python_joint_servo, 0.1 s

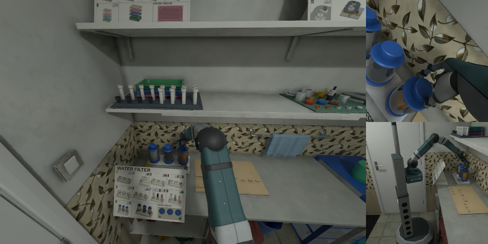R joints 5 40 86 16 0, 727 -48 200, 0 0 -100, 100 -10 0, 17, tips -6 25 124, 37 68 126, 6 45 69. Torso joints 731. Base. Camera 27 149 847, 83 -23 -50, -27 -96 0
arm.servo_j([0.095, 0.700, 1.509, 0.284, 0.002])
arm.gripper.move(0.017)
arm.move_thumb(-0.006, 0.025, 0.124)
arm.move_index(0.037, 0.068, 0.126)
arm.move_middle(0.006, 0.045, 0.069)
torso.move(0.731)
base.move(0.000, 0.000, 0.000)

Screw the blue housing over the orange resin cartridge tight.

arm.servo_j([0.096, 0.700, 1.510, 0.284, 0.001])
arm.gripper.move(0.002)
arm.move_thumb(0.002, 0.031, 0.125)
arm.move_index(0.030, 0.061, 0.124)
arm.move_middle(0.006, 0.045, 0.068)
